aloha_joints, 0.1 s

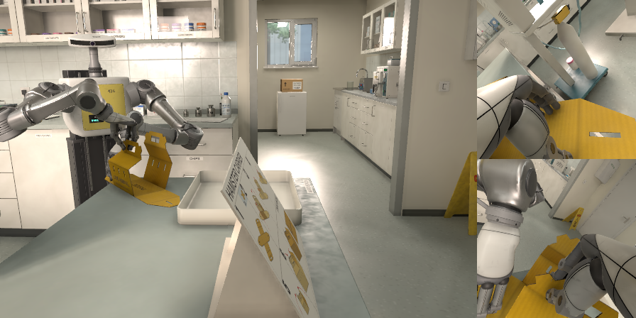R joints 62 49 -39 101 105 -75 -30, 624 -104 973, -5 12 -99, 2 99 12, 0, tips 16 36 131, 24 48 134, 6 49 133, -11 51 131. L joints 52 23 -62 120 38 -80 34, 509 -99 838, 4 4 -100, -52 86 1, 70, tips 12 -8 134, 25 -94 135, 7 -94 136, -11 -94 131. Torso joints 646. Base. Camera 1968 -654 1236, -76 61 -22, 63 77 -2
[0.912, 0.400, -1.089, 2.101, 0.662, -1.393, 0.594, 0.67, 0.012, -0.008, 0.134, 0.025, -0.094, 0.135, 0.007, -0.094, 0.136, -0.011, -0.094, 0.131, 1.079, 0.856, -0.688, 1.761, 1.829, -1.316, -0.518, 0.00, 0.016, 0.036, 0.131, 0.024, 0.048, 0.134, 0.006, 0.049, 0.133, -0.011, 0.051, 0.131, 0.646, 0.000, 0.000, 0.000]

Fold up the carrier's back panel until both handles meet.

[0.918, 0.393, -1.099, 2.085, 0.674, -1.404, 0.591, 0.68, 0.011, -0.008, 0.134, 0.026, -0.098, 0.135, 0.007, -0.094, 0.135, -0.011, -0.094, 0.131, 1.017, 0.857, -0.634, 1.756, 1.872, -1.264, -0.577, 0.00, 0.019, 0.067, 0.117, 0.017, 0.025, 0.120, 0.005, 0.040, 0.127, -0.011, 0.052, 0.132, 0.646, 0.000, 0.000, 0.000]
